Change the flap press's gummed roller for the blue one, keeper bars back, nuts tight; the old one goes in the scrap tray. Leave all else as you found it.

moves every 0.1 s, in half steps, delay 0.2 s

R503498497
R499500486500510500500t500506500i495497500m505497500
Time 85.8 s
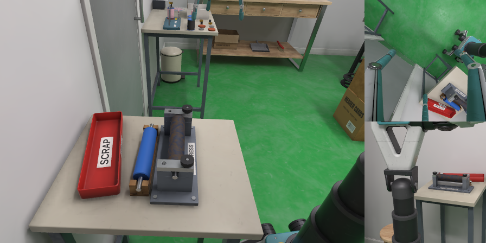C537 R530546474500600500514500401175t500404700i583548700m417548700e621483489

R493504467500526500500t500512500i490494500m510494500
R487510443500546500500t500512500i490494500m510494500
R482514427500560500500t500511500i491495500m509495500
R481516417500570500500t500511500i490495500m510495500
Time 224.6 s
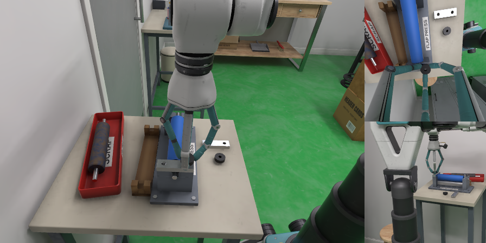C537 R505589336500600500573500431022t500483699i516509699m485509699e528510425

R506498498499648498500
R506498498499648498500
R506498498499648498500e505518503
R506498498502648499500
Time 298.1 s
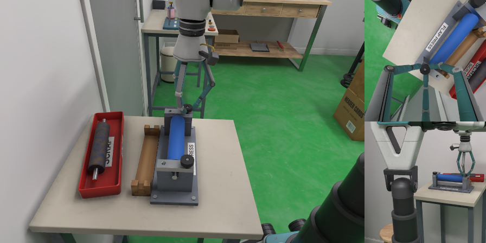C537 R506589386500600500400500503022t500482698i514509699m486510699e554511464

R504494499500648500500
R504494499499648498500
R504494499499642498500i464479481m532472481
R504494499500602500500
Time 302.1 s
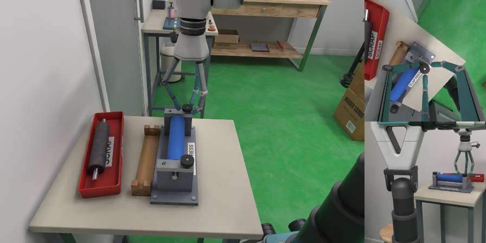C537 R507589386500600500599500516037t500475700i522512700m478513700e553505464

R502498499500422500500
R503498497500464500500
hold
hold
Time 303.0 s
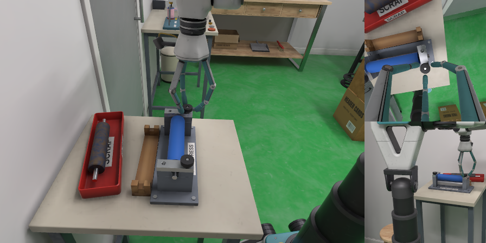C537 R507589386500600500568500574036t500476700i521512700m479512700e553504464

R501496502501510502500t500505500i496497500m505497500
R503498500501518502500t500500499i495497500m501499500
R502498499500554500500t500507498i493496498m508495497e503496503
R502498499500596500500t500519493i479488491m522487490
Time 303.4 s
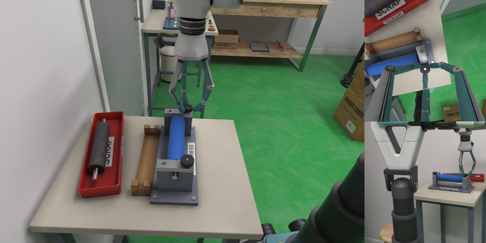C537 R507588386500600500572500570026t500480700i517510700m483510700e553505464

R502498499500628500500t500524491i473485487m528483487
R502498499500642500500t500525491i472485487m529483487
R503498500500646500500t500526490i469482484m533482484
R503498500500648500500t500529489i466479482m537480482e504506502
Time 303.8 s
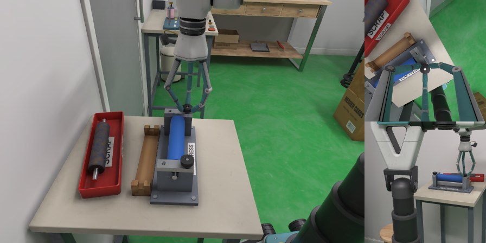C537 R506589386500600500594500534022t500482699i515509700m484509699e553505464

R503498500500650500500t500530488i465478481m538479480
R503498500500650500500
R503498500500648500500
R503496500500648500500e505506503
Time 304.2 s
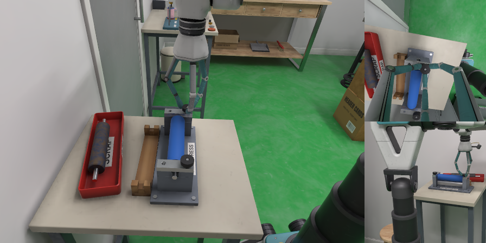C537 R506589386500600500589500454022t500483698i514509699m484508699e553506464

R504498499500648500500
R504498499500648500500
R504498499500648500500
R504498499500648500500e504504505
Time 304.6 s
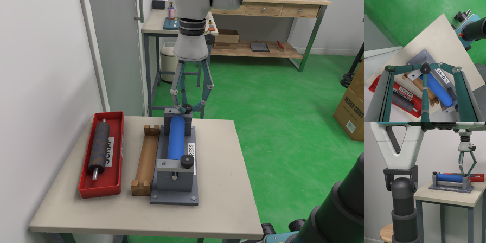C537 R506589386500600500525500403022t500483698i515510699m485509699e554507464

R504498499500648500500t500528489i464477480m538479480
R504498499500648500500
R504498499500648500500t500525491i467479483m534481484
R503498497500650500500t500526490i465478481m536480482
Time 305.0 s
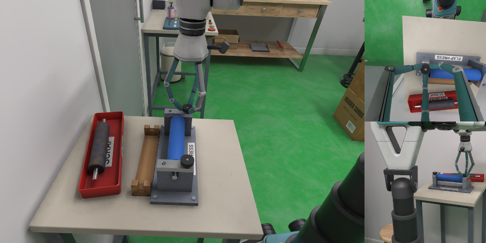C537 R506589386500600500445500416021t500483698i515510699m485509699e554509464

R503498497500650500500t500528489i463477480m537478481e504506502
R503498497500648500500i461478479m536478481
R503498497500648500500t500521493i470484486m527483487
R502498499500648500500t500519494i471485487m525484489
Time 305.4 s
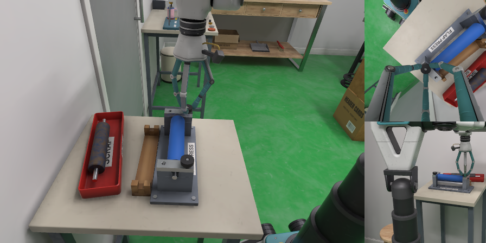C537 R507589386500600500401500485022t500483698i516509699m486510699e554511464

R502498499500648500500
R502498499500648500500i470485487m525484489e505506503
R502498499500648500500
R502498499500642500500t500522493i469484486m527483488
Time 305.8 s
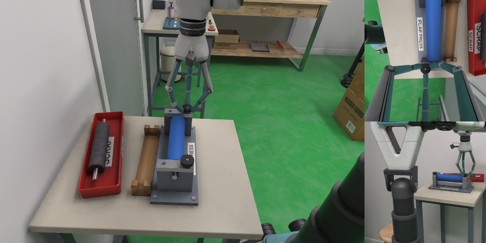C537 R507589386500600500422500563022t500482699i516508699m486509699e554512464

R502498499500602500500t500525491i466482483m530482485
R502498499500558500500t500528490i462480481m534480483
Rt500529489i461480480m536479482
hold
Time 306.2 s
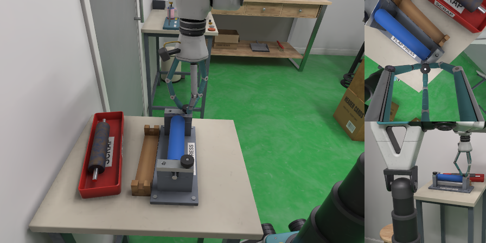C537 R507589386500600500489500599022t500482699i516508699m486509699e555514464

hold
hold
R502498499500496500500t500515495i479489492m519489493
R502498499500492500500t500499500i500500501m500500501
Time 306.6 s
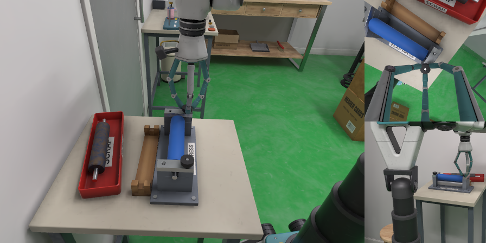C537 R507589386500600500499500600022t500482699i515509699m486508699e555514464

R502498499500490500500i501500500m499500500
R502498499501482502500t500499500i501501500m499501500
R502500499501446502500t500499500i501501499m499501499
R502498499500404500500t500498500i502501500e502488506
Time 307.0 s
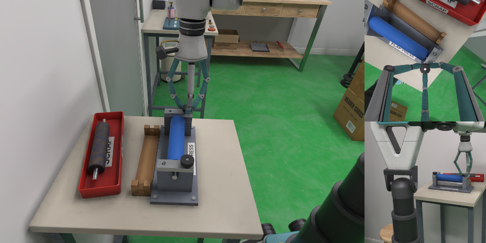C537 R507589386500600500495500600026t500480699i517509700m483509700e555514464

R503498497500370500500t500495500i505502500m495503500
R503498497500356500500i504502500m496503500
R503498497500352500500t500498500i503502500
R502498499500352500500m499501500e501488504
